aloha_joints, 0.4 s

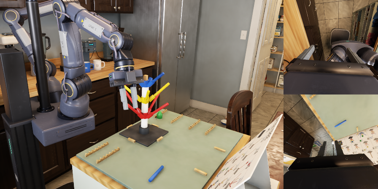R joints 71 -16 -10 106 -18 51 30, 61 -600 279, -10 -36 -93, 97 -24 -1, 26. L joints -33 -18 -6 99 -21 107 22, 250 251 407, 0 0 -100, 0 -100 0, 110. Torso joints 585. Base. Camera -404 -1168 580, 64 70 -33, 74 -67 2
[-0.579, -0.309, -0.113, 1.726, -0.361, 1.870, 0.392, 1.00, 1.238, -0.280, -0.167, 1.844, -0.321, 0.889, 0.524, 0.23, 0.585, 0.000, 0.000, 0.000]

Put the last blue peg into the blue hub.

[-0.579, -0.309, -0.113, 1.726, -0.361, 1.870, 0.393, 1.00, 1.334, -0.110, -0.003, 1.850, -0.567, 0.793, 1.098, 0.23, 0.585, 0.000, 0.000, 0.000]
